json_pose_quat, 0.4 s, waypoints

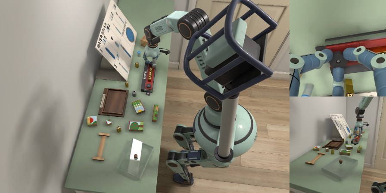R 373 -247 44, 0 -1 -100, 49 87 -1, 20, tips 0 -17 146, 17 8 146, -16 10 146. Base. Camera 90 792 1243, 17 -54 -82, -95 -30 0
{"arm": {"position": [0.373, -0.247, 0.044], "rotation": [0.000, -0.255, -0.967, 0.004], "gripper": 0.020, "thumb": [0.000, -0.017, 0.146], "index": [0.017, 0.008, 0.146], "middle": [-0.016, 0.010, 0.146]}, "base": [0.000, 0.000, 0.000]}

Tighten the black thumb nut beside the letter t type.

{"arm": {"position": [0.374, -0.247, 0.044], "rotation": [0.003, -0.669, -0.743, 0.003], "gripper": 0.005, "thumb": [0.000, 0.004, 0.134], "index": [-0.010, -0.003, 0.130], "middle": [0.008, -0.006, 0.129]}}
